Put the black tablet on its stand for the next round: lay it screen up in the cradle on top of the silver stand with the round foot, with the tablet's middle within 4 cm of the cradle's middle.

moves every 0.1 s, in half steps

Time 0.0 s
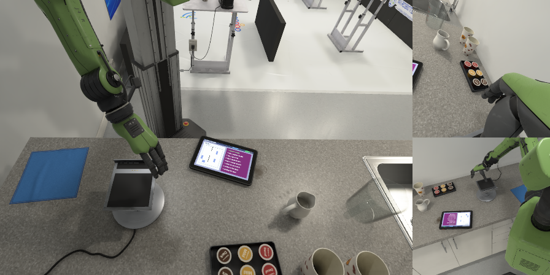C553 R466631330500600500573500432096t515488623i521606624m504606625r487607622e419532388

Rt500501500i500499500m500499500r500499500
R497498514495500494500t500509501i500491501m500491500r500491500
R493496534484500481500t500512501i500487501m500488500r500488500
R494496550478502472500t500515501i500486501m500488500r500488500
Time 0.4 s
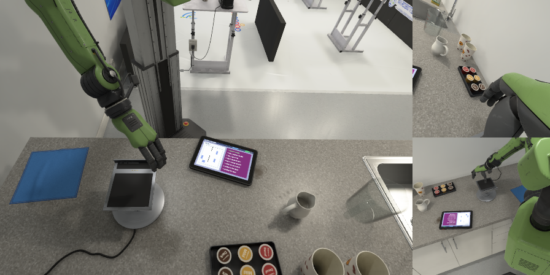C553 R466630334509599492572488432082t515498624i521594625m504596625r487596622e410534391

R499498556476502472500t500513500i500488500m500488500r500488500
R510504553476504474500t500512500i500489500m500488500r500488500
R522506548476506476500t500513500i500490500m500488500r500488500
R534508545478506478500t500505500i500496500m500489500r500490500
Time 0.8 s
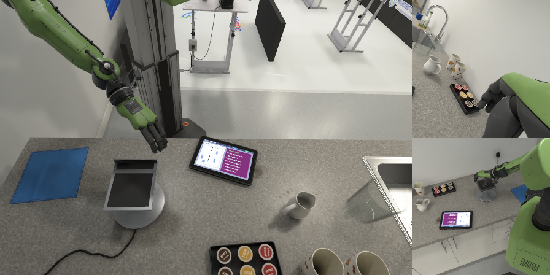C553 R469631344526593474565463434052t515514625i521580626m504581625r488581622e387555401

R539508541482508480500t500503500i500495500m500495500r500495500
R543506538483510485500t500502500m500497500r500497500
R549506534483512487500t500503500
R556508531487514489500t501512498i500493499m500496499
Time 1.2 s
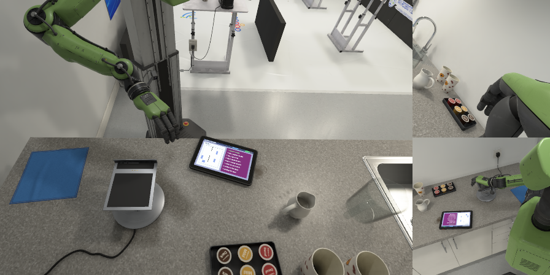C553 R479632351534586461555448434045t515517624i521576626m504577625r488577622e382586415

R564508527491514493500t500503500i500497500m500498500
R572508526494512496500t500498500i500501500m500501500
R580508527498510498500m500502500
R590508528502508502500m500501500
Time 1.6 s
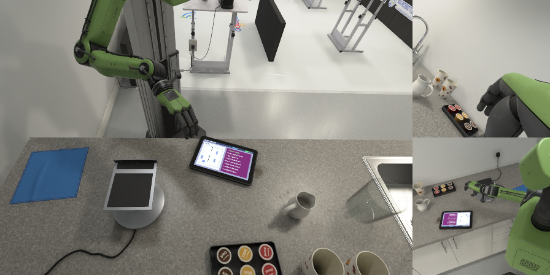C553 R495633357532584455548445431043t515518624i521576625m504576625r488577622e400616428

R598506526508504505500
R604504527511500509500
R606500527513496511500
R600496525515492513500
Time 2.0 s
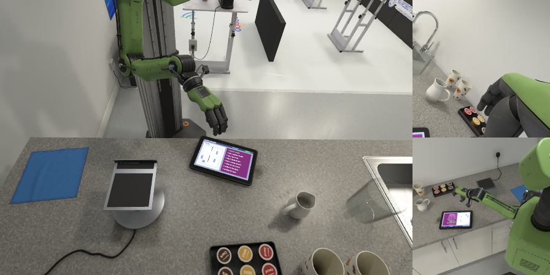C553 R517634362526589463552455427044t515517624i521576625m504576625r488577622e432631436

R588492522515490513500
R561494515509492509500
R528496506
R504500502
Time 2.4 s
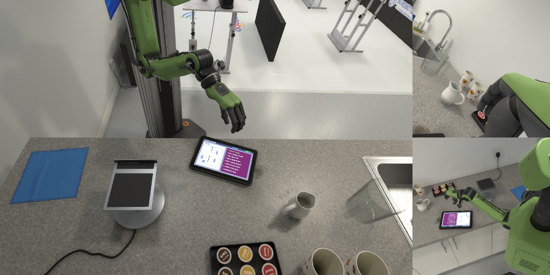C553 R527633365523593470558462428044t515517624i521576625m504576625r488577622e450631437

R498500502500500500500
hold
hold
R502504500
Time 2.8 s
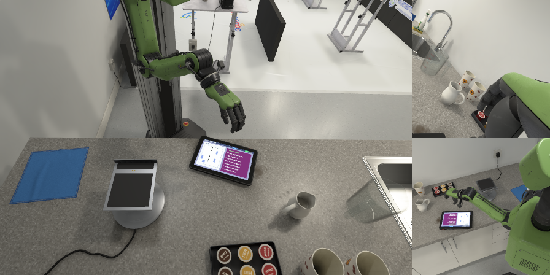C553 R527633365523593470558462428044t515517624i521576625m504576625r488577622e450631437

R500518500e500518500
R498534500e500536500
R498548500e498546502
R502550500e498544504
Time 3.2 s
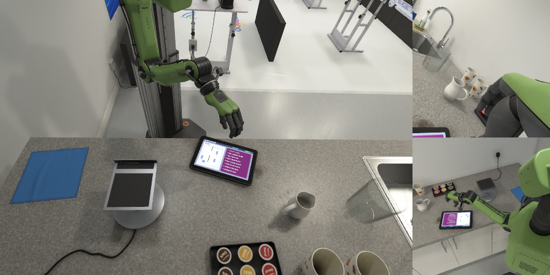C553 R527641365523593470558462428044t515517624i521576625m504576625r488577622e450637437

R502548500e498542502
R500542502e500542500
R500540502e500542500
R500532500e502540496
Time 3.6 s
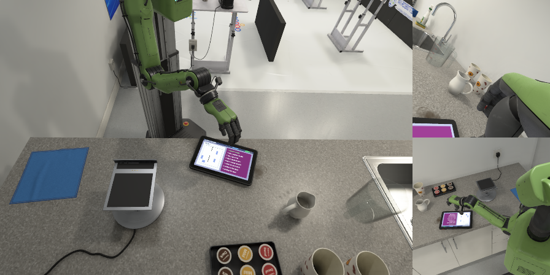C553 R527651365523593470558462428044t515517624i521576625m504576625r488577622e450646438

R500516500e504526496
hold
hold
hold
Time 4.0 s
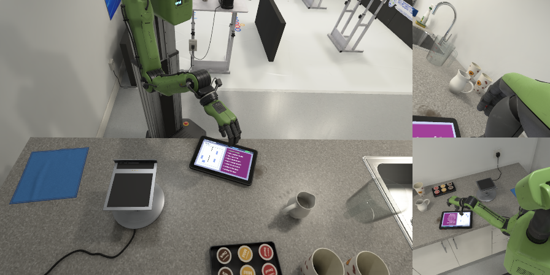C553 R527651365523593470558462428044t515517624i521576625m504576625r488577622e450650437

hold
R501522464500504500500
R500544428498508500500
R501558416498508498500
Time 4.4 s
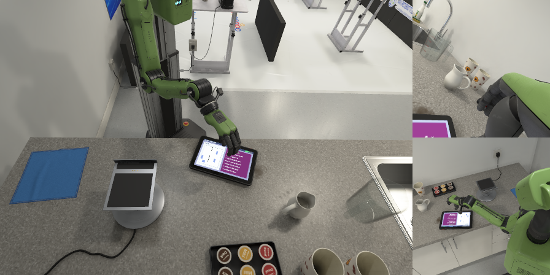C553 R527658355522592468555462426044t515517624i521576625m504576625r488577622e450648434

R499562418498508498500
R499562422498506500500
R498562426496506500500
R498564432
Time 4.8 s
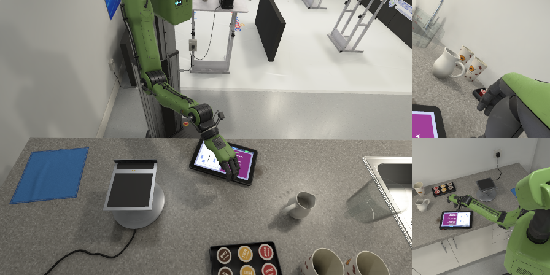C553 R527671339521592466552460424044t515517624i521576625m504576625r488577622e452644427

R497562442498504500500
R497550464
R499540486498500500500
R500534500498498500500
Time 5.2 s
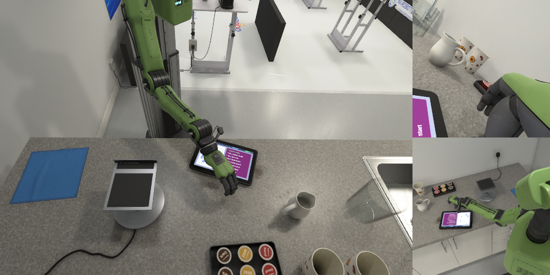C553 R527682333520592465551460424044t515517624i521576625m504576625r488577622e456641423

R500532504
R503520512500496502500
R510508525
R515502539500494500500
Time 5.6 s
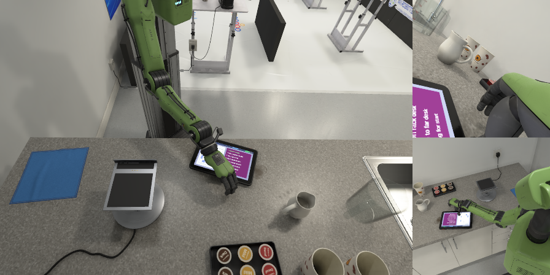C553 R528685336521592466553460425043t515518624i521576625m504576625r488577622e456642425

R520498550500492500500
R523500558502490500500
R525500562502490500500
R522502554502492500500
